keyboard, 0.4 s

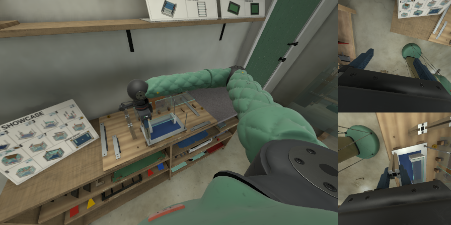R -124 460 396, 0 100 0, -46 0 89, 26. L -731 105 35, 0 100 0, 89 0 45, 110. Base. Head -27 43. Camera 1539, 0 69 72, 100 0 0

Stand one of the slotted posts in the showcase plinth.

R> d1 f47 x26
